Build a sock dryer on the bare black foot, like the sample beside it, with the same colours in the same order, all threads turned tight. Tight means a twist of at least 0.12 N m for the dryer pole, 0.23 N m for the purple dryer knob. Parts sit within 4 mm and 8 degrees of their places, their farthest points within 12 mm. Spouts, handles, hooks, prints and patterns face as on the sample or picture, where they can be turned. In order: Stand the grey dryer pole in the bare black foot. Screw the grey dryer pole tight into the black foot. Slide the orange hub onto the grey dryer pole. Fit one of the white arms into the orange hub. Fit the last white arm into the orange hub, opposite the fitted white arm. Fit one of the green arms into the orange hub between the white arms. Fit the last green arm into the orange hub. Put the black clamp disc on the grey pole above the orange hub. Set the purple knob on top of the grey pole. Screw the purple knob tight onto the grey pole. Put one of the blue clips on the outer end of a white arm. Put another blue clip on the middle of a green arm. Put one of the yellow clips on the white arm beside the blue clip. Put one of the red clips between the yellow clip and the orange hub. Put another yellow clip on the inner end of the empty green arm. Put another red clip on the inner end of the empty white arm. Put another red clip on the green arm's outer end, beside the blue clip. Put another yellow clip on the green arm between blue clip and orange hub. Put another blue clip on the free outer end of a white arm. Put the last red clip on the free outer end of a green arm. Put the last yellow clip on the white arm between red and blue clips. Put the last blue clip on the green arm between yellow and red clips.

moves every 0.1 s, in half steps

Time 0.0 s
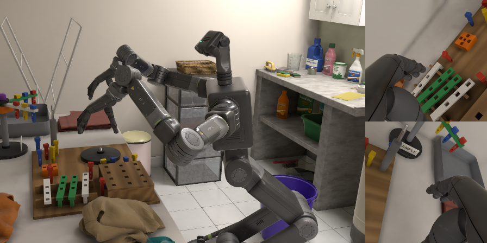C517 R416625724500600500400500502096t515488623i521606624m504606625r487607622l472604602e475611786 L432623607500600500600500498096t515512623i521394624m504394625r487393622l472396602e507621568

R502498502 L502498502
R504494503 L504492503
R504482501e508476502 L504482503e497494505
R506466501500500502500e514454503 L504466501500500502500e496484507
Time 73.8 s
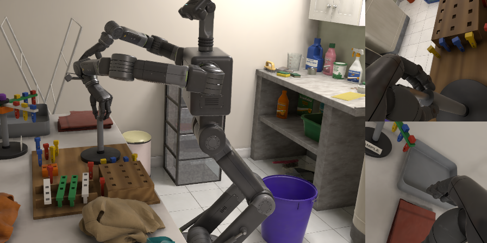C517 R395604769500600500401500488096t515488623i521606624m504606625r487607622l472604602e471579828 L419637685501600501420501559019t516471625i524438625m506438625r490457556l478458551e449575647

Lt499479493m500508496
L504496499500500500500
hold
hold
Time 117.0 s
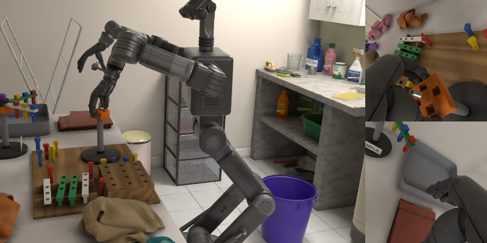C517 R395604769500600500401500488096t515488623i521606624m504606625r487607622l472604602e470579828 L418631685500600500544500590058t514490625i524417625m506417626r490457556l478458551e455556639

Lt500507500i500494500m500494500r500501502l500501501
Lt500508500i500492500m500492500r500503503l501502505
Lt501505500i500495500m500495500r500502506l501501504
Lt501501500i500499500m500499500r500501504l501502504
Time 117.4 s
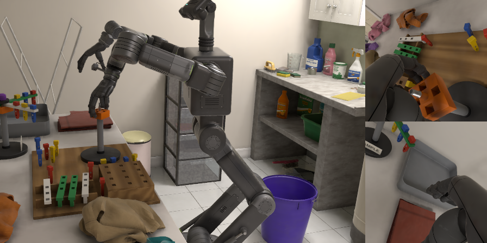C517 R395604769500600500401500488096t515488623i521606624m504606625r487607622l472604602e470579828 L418631686500600500544500590072t514496625i524410626m506410626r490460559l478460554e455556639

Lt500499500r500500503l500501504
Lr500500502l500500504
L502492498r500500502
L502474498r500500502
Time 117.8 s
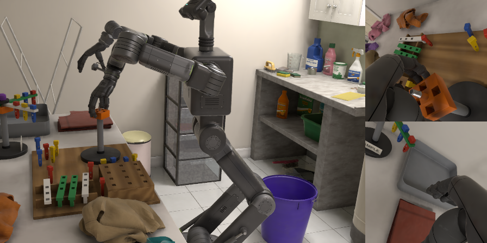C517 R395604769500600500401500488096t515488623i521606624m504606625r487607622l472604602e470579828 L418631686500600500544500590071t515496625i524410626m506410626r490460563l478461559e455556639

L502456498r500500502
L502448498r500500502
L502454498
L502474498
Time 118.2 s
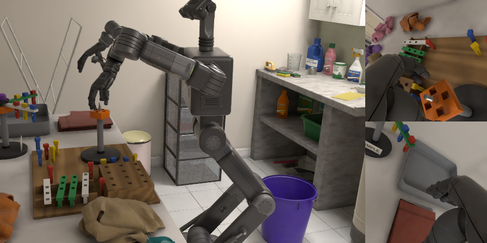C517 R395604769500600500401500488096t515488623i521606624m504606625r487607622l472604602e470579828 L419622686500600500544500590071t515496625i524410626m506410626r490460566l478461559e457552638

L502490498
hold
hold
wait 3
L505498497
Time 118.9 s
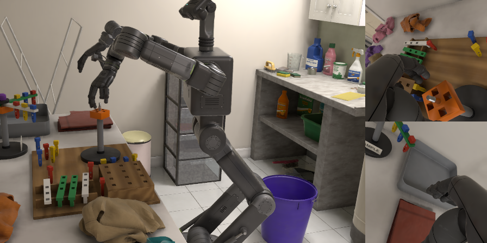C517 R395604769500600500401500488096t515488623i521606624m504606625r487607622l472604602e470579828 L419621686500600500544500590071t515496625i524410626m506410626r490460566l478461559e457552638

hold
hold
hold
L511492476505514503500t500498500i500503500m500504500
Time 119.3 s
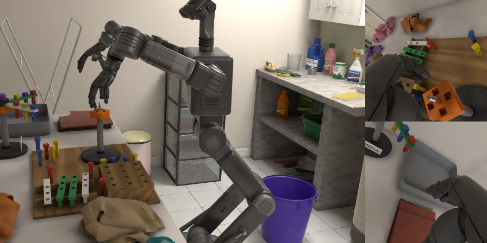C517 R395604769500600500401500488096t515488623i521606624m504606625r487607622l472604602e470579828 L419621685500600500545500590071t515496625i524411626m506411626r490460566l478461559e457551638

L521486447511532506500t500492500i500509500m500509500
L527480409518550512500t500490500i500511500m500512500e563482352
L528480383519562516500t500490500i500511500m500512500e598488320
L512486370517566518500t500490500i500505500m500506500e619516314
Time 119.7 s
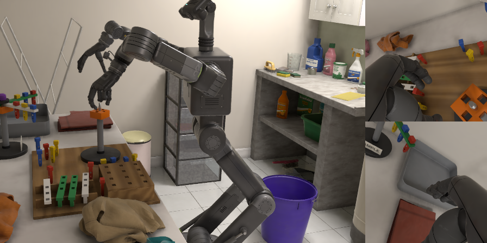C517 R395604769500600500401500488096t515488623i521606624m504606625r487607622l472604602e470579828 L423618667493599513574496567047t515485625i524423626m506425626r490460566l478461559e469549611

L490496369511560517500t500492500i500506500m500504500e623550335
L458510375503546513500t500495499i500505499m500505499e600564378
L436524385498532508500t500500499i500502500m500502500e568558424
L425540395493522503500t500499500e535548458
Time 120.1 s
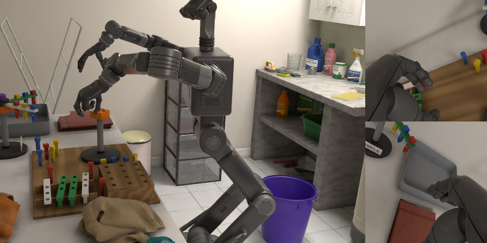C517 R395604769500600500401500488096t515488623i521606624m504606625r487607622l472604602e471579828 L415619645491598518590501543036t515479624i524428625m506429625r490460566l478461559e489559584

L427556399490516500500m500499500e513542478
L430566402488512498500t500499500e496536491
L434574405489508496500i500501500e484530501
L437580408489506496500
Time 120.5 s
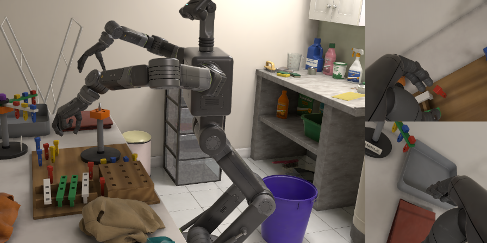C517 R395604769500600500401500488096t515488623i521606624m504606625r487607622l472604602e471579828 L399635623494599511594502533036t515478624i524427626m506428625r490460566l478461559e489567582

L439584410487504495500
L442584415487502493500
L445582419487502493500
L459572441491502496500
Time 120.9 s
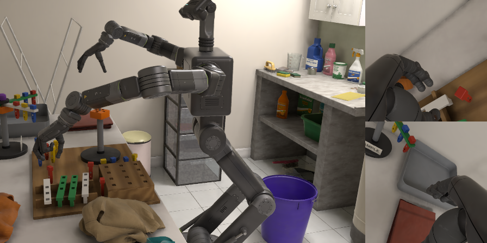C517 R395604769500600500401500488096t515488623i521606624m504606625r487607622l472604602e471579828 L389650607499600503595500531036t515479624i524428626m506428625r490460566l478461559e482574585

L478558467495500497500
L492532490
L498512500
hold
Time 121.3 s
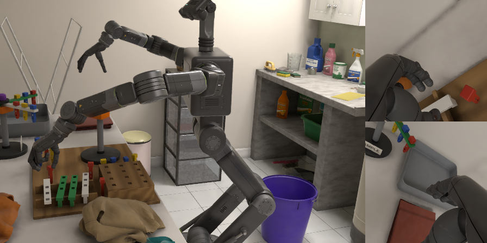C517 R395604769500600500401500488096t515488623i521606624m504606625r487607622l472604602e471579828 L385658603500600501595499531036t515479624i524428626m506428625r490460566l478461559e478579587

hold
hold
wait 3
L500496502
hold
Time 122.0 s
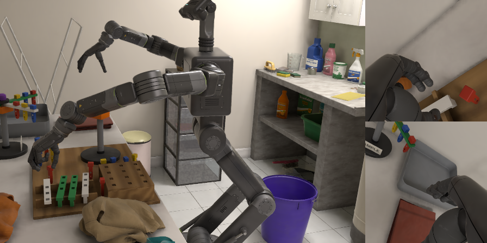C517 R395604769500600500401500488096t515488623i521606624m504606625r487607622l472604602e471579828 L385658603500600501595500531036t515479624i524428626m506428625r490460566l478461559e478579587

hold
hold
L504516501498500502500
L504532501
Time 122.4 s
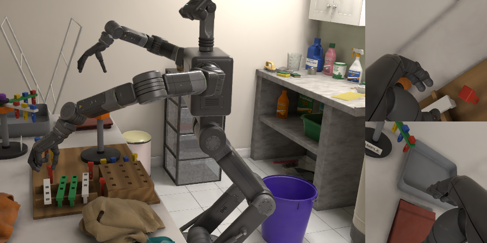C517 R395604769500600500401500488096t515488623i521606624m504606625r487607622l472604602e471579828 L385660603500600500595500531036t515479624i524428626m506428625r490460566l478461559e478579587

L504546501
L502548498
L502546500
L502536500
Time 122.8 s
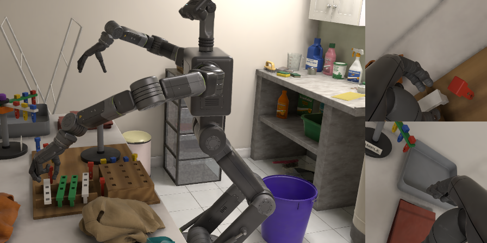C517 R395604769500600500401500488096t515488623i521606624m504606625r487607622l472604602e471579828 L385670603500600500595500531036t515479624i524428626m506428625r490460566l478461559e476585588

L502520500
L502506498498500500500
hold
hold
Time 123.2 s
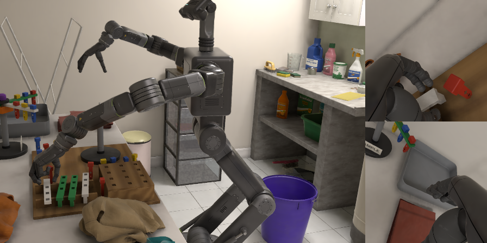C517 R395604769500600500401500488096t515488623i521606624m504606625r487607622l472604602e471579828 L385671603500600499595500531036t515479624i524428626m506428625r490460566l478461559e475586589

hold
Lt500496500i500506500m500504500
hold
Lt500496500i500506499m500504500
Lt500496501i500506500m500504501
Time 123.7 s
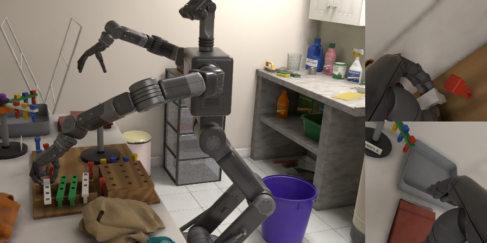C517 R395604769500600500401500488096t515488623i521606624m504606625r487607622l472604602e471579828 L385671603500600499595500531028t515475624i524434625m506431625r490460566l478461559e475586589

Lt500497500i500505500m500504500
Lt500496500i500505500m500504500
Lt500499500i500501500m500505500
hold
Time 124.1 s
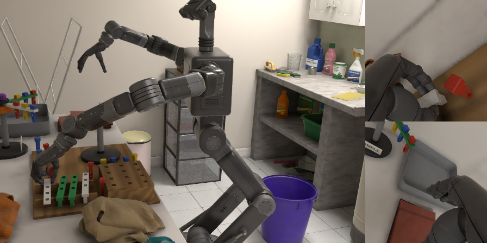C517 R395604769500600500401500488096t515488623i521606624m504606625r487607622l472604602e471579828 L385671603500600499595500531021t515473625i524438626m506437625r490460566l478461559e475586589

Lm500504501
Lt500498499i500502499m500499500
Lt501486497i499507498m500504498r500499499l501500499
Lt502475492i498512496m499510495r500500497l501500497
Lt503468487i497516494m499514493
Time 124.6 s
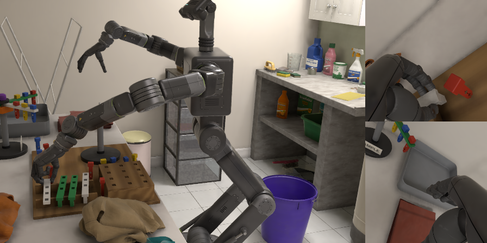C517 R395604769500600500401500488096t515488623i521606624m504606625r487607622l472604602e471579828 L385671603500600499595500531017t515470624i524439625m506438624r490460564l479460557e475586589

Lm499514494r500500497l500500497
L502486500t504470488i497517494r500500497
L502460500t504471488r500500497l500500498e507476495
L503432505m500515494r500500497l501499498e512460492
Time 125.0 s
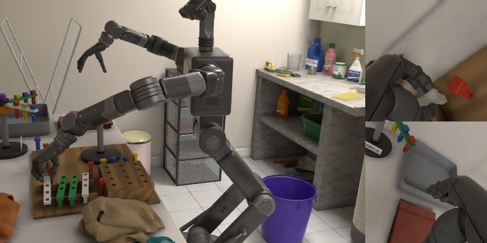C517 R395604769500600500401500488096t515488623i521606624m504606625r487607622l472604602e471579828 L385667603500600499595500531017t515470624i524439626m505438625r490460560l479460555e476584588

L506414511500498500500e514456491
L512418523500494500500r500499497l500499498e516460491
L518436532500490500500e511468498
L526446552500484500500e504468503
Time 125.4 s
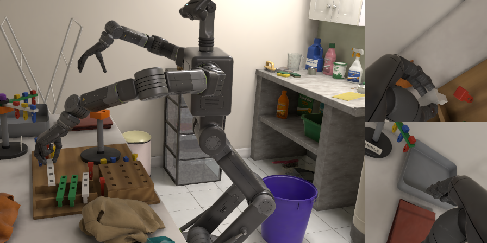C517 R395604769500600500401500488096t515488623i521606624m504606625r487607622l472604602e471579828 L387654607500600499594500535017t515470624i524439626m506438625r491459557l479459552e479576587

L536444575498478498500m499515493r499499499l500499499e493462513
L544434595498474498500e483458523
L552426606498470498500e477452532
L556432615498468498500r500498499l500500499e466452546
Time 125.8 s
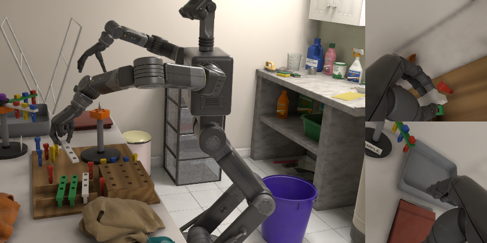C517 R395604769500600500401500488096t515488623i521606624m504606625r487607622l472604602e471579828 L397640627501600499585500553017t515470624i524439626m506438625r490458557l478458552e477568590

L558436618496466497500e457450561
L559442622496466497500e450454574
L559446620498466498500e448460585
L561448623498464498500e451462592
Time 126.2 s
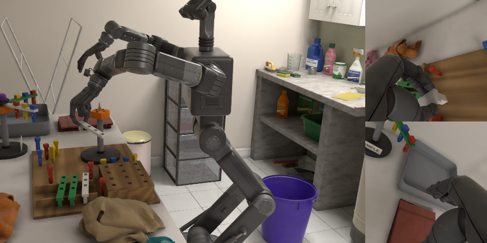C517 R395604769500600500401500488096t515488623i521606624m504606625r487607622l472604602e471579828 L409629651502600497570501572017t515470624i524439626m506438625r490457556l478458551e468559604

L559442620498464498500e455460601
L558440616498466498500e462460605
L553440609498470498500e479444612
L548448593498474498500e490448602
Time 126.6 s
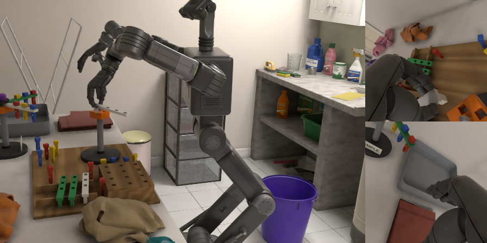C517 R395604769500600500401500488096t515488623i521606624m504606625r487607622l472604602e471579828 L419618672503600497554501584017t515470624i524439626m506438625r490457556l478458551e461550625

L537462569498480498500e495468576
L524488544500486498500e492492549
L514518523500492498500
L508526510
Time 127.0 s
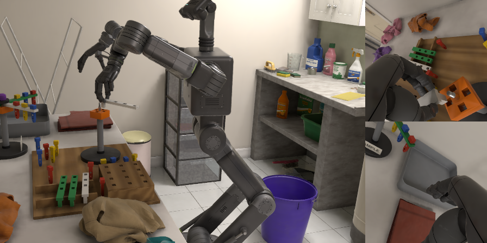C517 R395604769500600500401500488096t515488623i521606624m504606625r487607622l472604602e470579828 L424616682504600496544502590017t515470624i524439626m506438625r490457556l478458551e460546636

L504516503
hold
hold
hold
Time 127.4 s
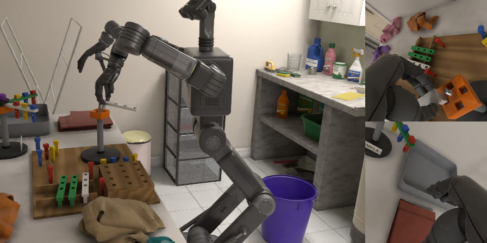C517 R395604769500600500401500488096t515488623i521606624m504606625r487607622l472604602e470579828 L424618683504600496544502590017t515470624i524439626m506438625r490457556l478458551e459547637

hold
hold
L503498496
hold
L503498496
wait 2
L500502498495498495500
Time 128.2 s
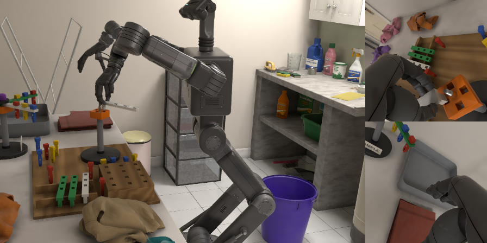C517 R395604769500600500401500488096t515488623i521606624m504606625r487607622l472604602e470579828 L424618683504600496544502590017t515470624i524439626m506438625r490457556l478458551e459547636

L500504498491496492500
L500504498m499515492
L502500498496500497500
hold
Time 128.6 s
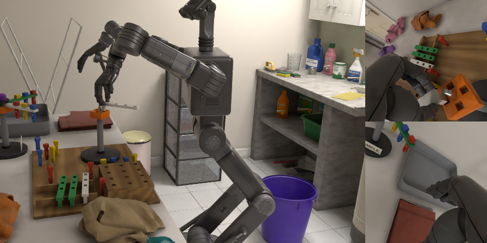C517 R395604770500600500401500488096t515488623i521606624m504606625r487607622l472604602e470579828 L424619682508599492543504590017t515470624i523439626m505438625r490457556l478458551e458548639

hold
hold
L500496498502502502500
L500496498504504503500
hold
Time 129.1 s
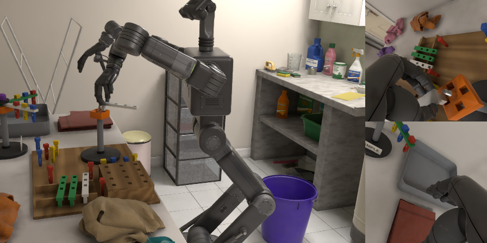C517 R395604769500600500401500488096t515488623i521606624m504606625r487607622l472604602e470579828 L424619682507599492544504590017t515470624i523439626m505438625r490457556l478458551e458548638

hold
Lt502471489i498516494
L502502500500502500500
L502504500
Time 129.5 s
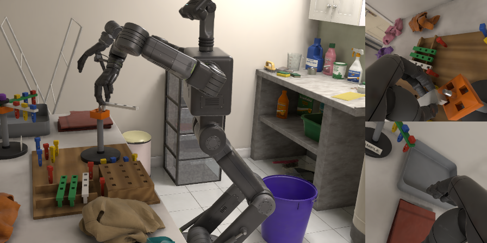C517 R395604769500600500401500488096t515488623i521606624m504606625r487607622l472604602e470579828 L424619682507600493545503589017t514470624i524439625m505438625r490457556l478458551e458548638

L502508500500502500500
L502508498
L502510498
L502510498
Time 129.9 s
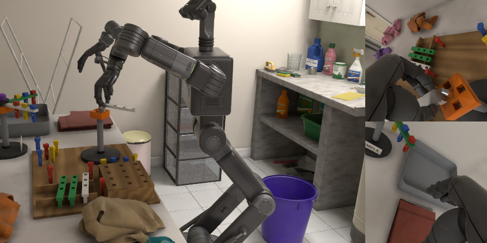C517 R395604769500600500401500488096t515488623i521606624m504606625r487607622l472604602e470579828 L424620683507600493546503589017t514470624i524439625m505439625r490457556l478458551e458549638

L502512498
L502516498
L502520498
L500520500t505471489i497514495m500514493
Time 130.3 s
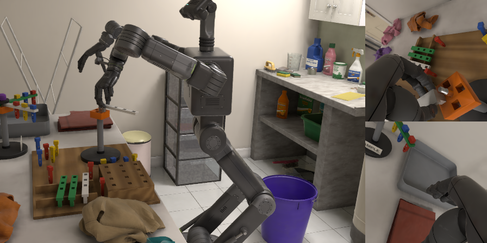C517 R395604769500600500401500488096t515488623i521606624m504606625r487607622l472604602e470579828 L424622682506600493545504589016t514470624i524440625m505439625r490457556l478458551e458550638

L500522500
L500524500
hold
hold
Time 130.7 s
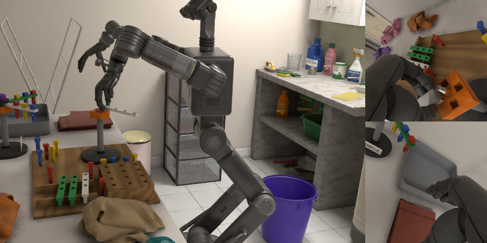C517 R395604769500600500401500488096t515488623i521606624m504606625r487607622l472604602e470579828 L424623682506600493545504589016t514470624i523440625m506439624r490457556l478458551e457551638

hold
L500506500t503478492i498511496m500510495
L500496500502502500500t501492498i499504499m500504499
L502482498503502505500t500501500i500499500m499500500
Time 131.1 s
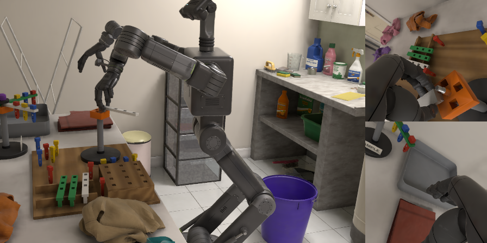C517 R395604769500600500401500488096t515488623i521606624m504606625r487607622l472604602e470579828 L424623683506600493545503589017t514470624i523439625m506438625r490457556l478458551e457551638

L501470494504500509500t500501500m500499500
L496472479503500513500t500501500i500499500m500498500
L489486465503500513500t500501500i500498500m500498500e514486470
L490502469t500505500i500493500m500494500r500502504l500501503
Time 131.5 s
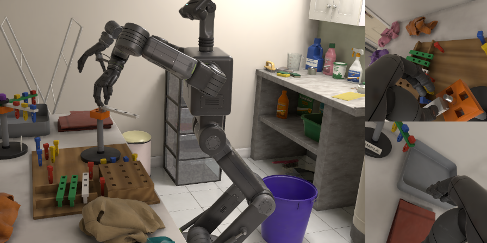C517 R395604770500600500401500488096t515488623i521606624m504606625r487607622l472604602e470579828 L422619679499600496546505589022t514473625i523437625m505436625r490457556l478458551e460548634

L495508485t501504500r500501503
L501518496t501502500m501496500r500502507l501502506
L504524501
L504536501r500500504l500500503
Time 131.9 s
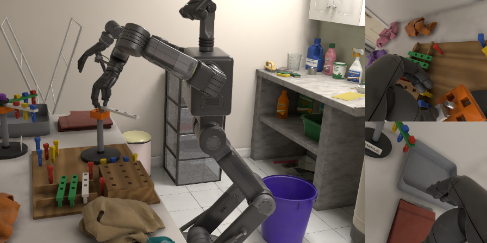C517 R395604769500600500401500488096t515488623i521606624m504606625r487607622l472604602e470579828 L421620678497600496546504589030t513476624i523431625m506431625r490459562l478460556e460548632

L504544499r500500502l500500502
L502538498t502502501r500500502
Lt501504501
Ll501500501
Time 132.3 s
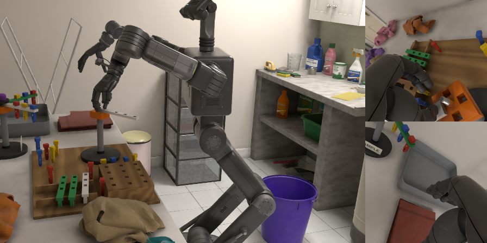C517 R395604770500600500401500488096t515488623i521606624m504606625r487607622l472604602e470579828 L422624679497600497546504589027t515472623i523431625m506431625r490459565l478461559e459550633

Lt501506502
Lt501507502
L501510496t501508502
L501490496
L500462498t501508502
L502428500t500504501e520460502
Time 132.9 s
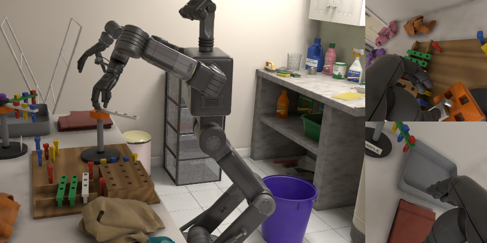C517 R395604769500600500401500488096t515488623i521606624m504606625r487607622l472604602e470579828 L422621678498600497546504589034t516479625i523431625m506431625r490459566l479461559e459549632

L504416499t499498500
L506426499t499496499
L505454497
hold
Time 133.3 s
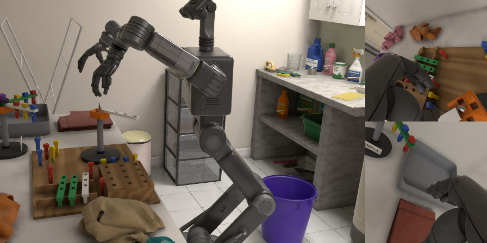C517 R395604770500600500401500488096t515488623i521606624m504606625r487607622l472604602e471579828 L422607678498600496546505589031t515477625i523431625m506431625r490459566l479461559e463542632

hold
L500498498
hold
hold
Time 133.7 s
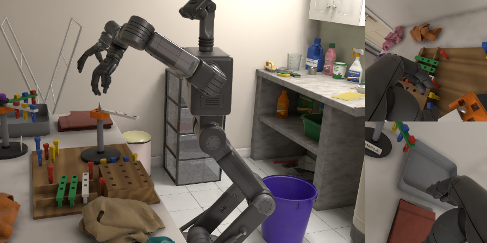C517 R395604769500600500401500488096t515488623i521606624m504606625r487607622l472604602e470579828 L422607678498600496546505589031t515476624i523431625m506431625r490459566l479461559e464542632

hold
B500503501
B499511505
B497523509
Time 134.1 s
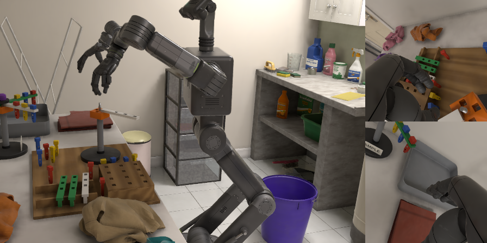C517 R395604768500600500401500488096t515488623i521606624m504606625r487607622l472604602e470579826 L422607677498600495545505589031t515476624i523431625m506431625r490459566l479461559e464542630

B496535514
B495545519
B493553522
B492559524
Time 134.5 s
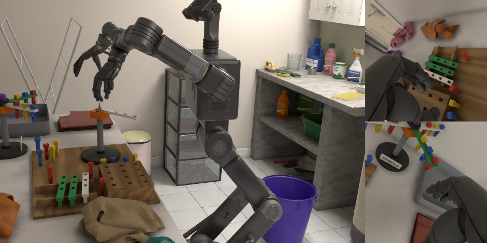C517 R396604741500600500402500482096t515488623i521606624m504606625r487607622l472604602e468578804 L429607652498600496540504591031t515476624i523431625m506431625r490459566l479461559e474542607

B492563526
B492563526
B492561526
B492557524
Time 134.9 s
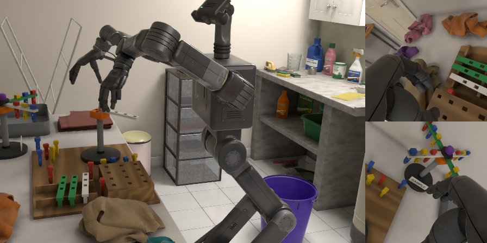C517 R402604704500600500403500474096t515488623i521606624m504606625r487607622l472604602e468579773 L441607617498600496533504594031t515476624i523431625m506431625r490459566l479461559e488542577

B493553522
B494545518
B496535515
B497524510
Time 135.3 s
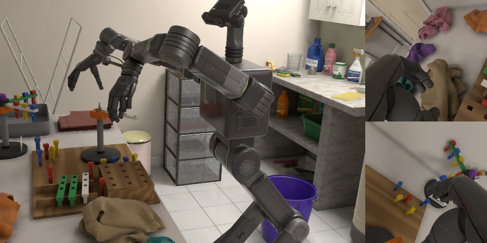C517 R407604678500600500405500469096t515488623i521606624m504606625r487607622l472604602e470579749 L451607594498600496528504596031t515476624i523431625m506431625r490459566l479461559e501542556

B499512505
hold
hold
hold
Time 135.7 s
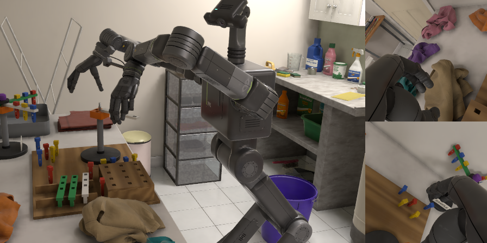C517 R408604673500600500405500468096t515488623i521606624m504606625r487607622l472604602e470579746 L453607589499600496527505596031t515476624i523431625m506431625r490459566l479461559e503542553

hold
hold
hold
hold
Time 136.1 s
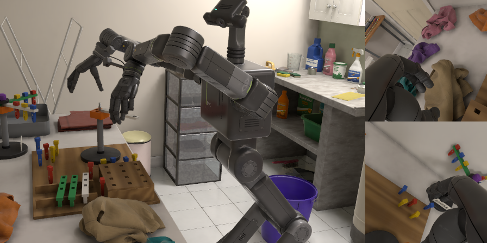C517 R408604672500600500405500468096t515488623i521606624m504606625r487607622l472604602e470579745 L453607589499600496526505596031t515476624i523431625m506431625r490459566l479461559e503542552

hold
hold
hold
hold
